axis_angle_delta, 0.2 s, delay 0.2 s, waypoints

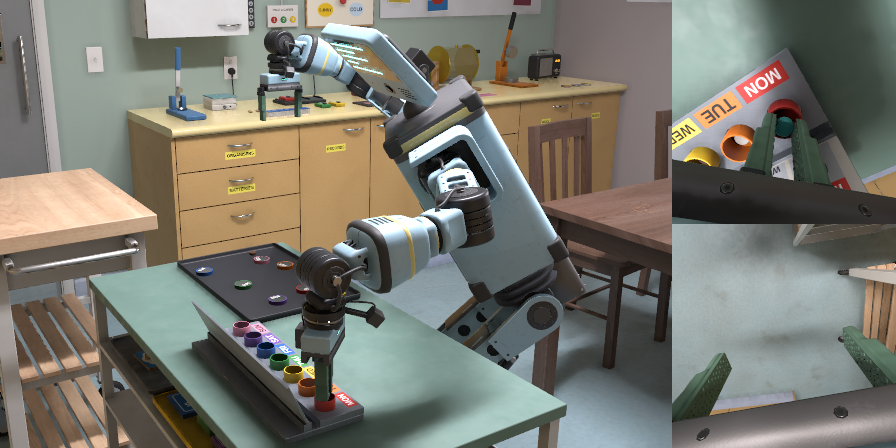R 524 -342 335, 1 0 -100, 76 65 1, 110. L 313 776 55, 0 0 -100, 18 98 0, 17. Base. Camera 223 1935 702, 6 -95 -29, -100 -6 0

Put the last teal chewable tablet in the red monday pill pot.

right position: 0.0 0.1 0.0; rotation: -0.09 0.08 0.99 0.5
left position: 0.0 0.0 0.0; rotation: 0.83 -0.35 0.44 0.2; gripper: 4.0
base: 0.0 0.0 0.0
